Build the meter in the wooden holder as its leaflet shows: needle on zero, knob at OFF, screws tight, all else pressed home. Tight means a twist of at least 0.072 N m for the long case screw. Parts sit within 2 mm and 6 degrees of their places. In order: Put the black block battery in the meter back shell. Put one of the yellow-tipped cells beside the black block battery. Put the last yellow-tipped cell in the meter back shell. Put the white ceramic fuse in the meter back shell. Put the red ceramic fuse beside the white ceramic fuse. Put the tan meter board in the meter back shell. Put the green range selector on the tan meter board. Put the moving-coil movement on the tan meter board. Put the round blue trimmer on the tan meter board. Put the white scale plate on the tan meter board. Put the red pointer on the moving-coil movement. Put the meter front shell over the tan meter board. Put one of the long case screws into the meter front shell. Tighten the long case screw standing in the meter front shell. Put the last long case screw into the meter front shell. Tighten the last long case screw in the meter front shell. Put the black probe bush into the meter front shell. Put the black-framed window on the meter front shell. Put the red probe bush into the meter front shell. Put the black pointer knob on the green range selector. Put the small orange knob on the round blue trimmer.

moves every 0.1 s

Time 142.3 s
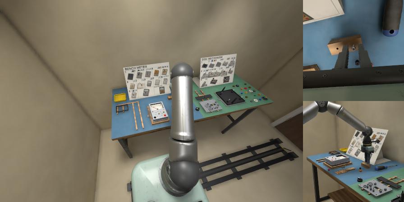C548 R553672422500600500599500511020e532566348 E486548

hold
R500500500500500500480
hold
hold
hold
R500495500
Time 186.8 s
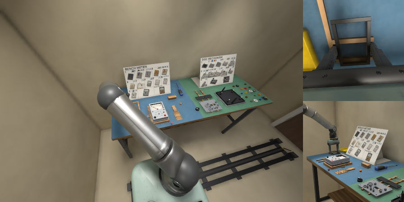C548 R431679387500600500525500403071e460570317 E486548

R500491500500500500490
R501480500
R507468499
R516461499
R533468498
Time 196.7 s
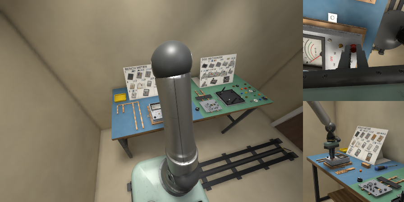C548 R526664362500600500548500412011e510532310 E486548

R498501499
R496502499
R497503499
R499503499
R500503499
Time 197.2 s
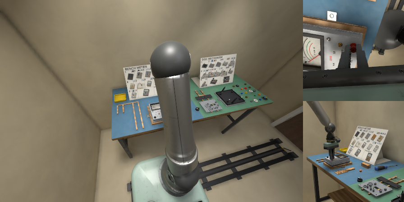C548 R525665361500600500548500412011e509533311 E486548

R500503500
hold
R499501500
R499501501
hold
R500501500
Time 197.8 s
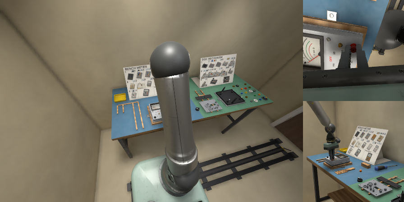C548 R524666361500600500548500412011e509533311 E486548

hold
R500501500
R500502500
hold
hold
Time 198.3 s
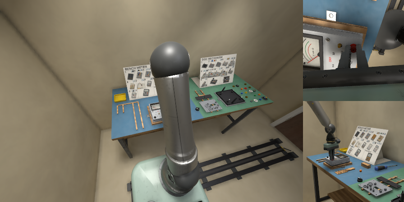C548 R524666361500600500548500412011e509533312 E486548

hold
R500505500
R500508500
R500508500
R500506500
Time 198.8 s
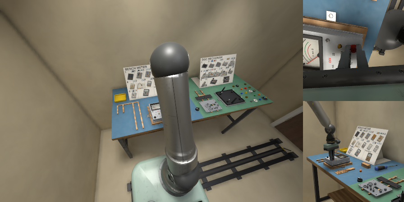C548 R525667362500600500548500412011e509534313 E486548

R500504500
R500501500
R500500500
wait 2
R500500500500500500510
R500500500500500500509
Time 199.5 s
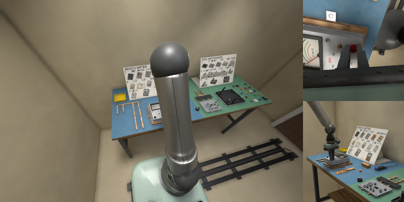C548 R525667361500600500548500412021e509533312 E486548

hold
hold
R500495500
R501487500
R510482504
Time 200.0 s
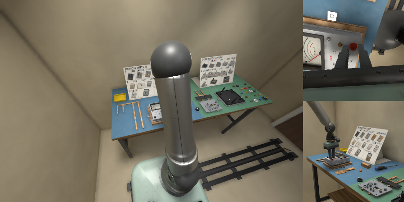C548 R525664361500600500548500412020e510532310 E486548

R527483509500501500500
R542489514
R551496518500502500500
R555502519
R556503518500502500500e518514526
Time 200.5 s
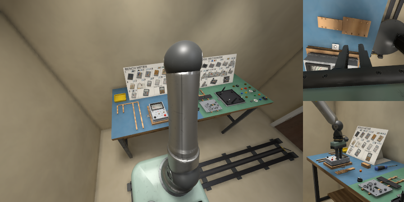C548 R551660370500600500546500411020e519534316 E486548

R555502518500502500500e519515526
R555502519500502500500
R556503519500502500500
R555503518500502499500
R553504518501502499500
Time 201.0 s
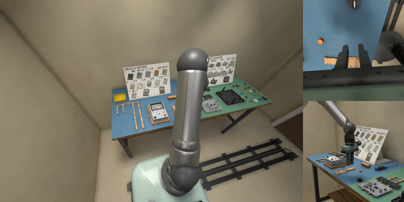C548 R581661381500600500542500409020e532543329 E486548

R552507518501502500500
R545513515500502500500
R532520511
R519521507
R509517503
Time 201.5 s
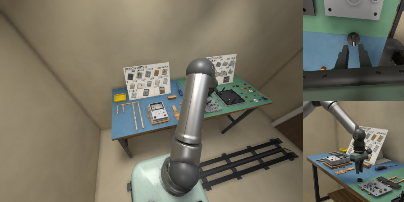C548 R600670387499600499540500408020e545556339 E486548

R502511501
R500505500
hold
hold
hold
R500509500500501500500
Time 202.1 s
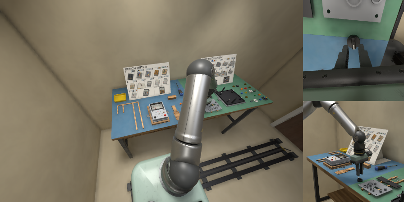C548 R600672387500600500540500408020e546557340 E486548

R500517500
R500516500
R500509500
R500506500
R500506500
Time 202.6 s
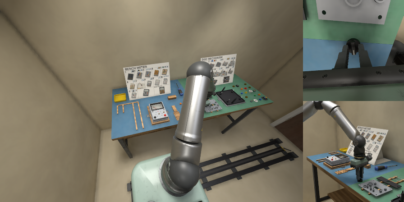C548 R600679387500600500539500408020e548561343 E486548

hold
hold
hold
R500500500500500500480
hold
